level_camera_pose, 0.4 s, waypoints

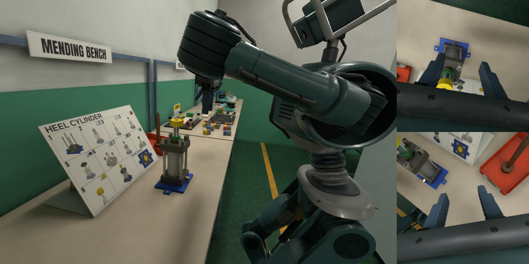R 14 122 939, -54 77 -33, -52 0 86, 49. L 36 114 630, -1 100 0, -25 -1 -97, 57. Base. Camera 430, 2 30 95, 100 -5 0
R503530485446577467448500586049 L509528407499600500475499403057 B500500500

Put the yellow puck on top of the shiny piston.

L516528404500600499475499403057
